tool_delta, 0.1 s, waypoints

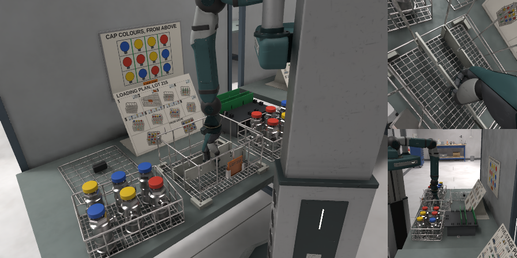R 66 637 908, 49 77 -42, -55 64 53, 0, tips 21 61 114, 23 71 97, 5 72 104. Base. Camera 1443, -3 46 89, 100 6 0

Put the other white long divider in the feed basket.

R501505507499500499500t502511492i500499501m500498500 B500500500
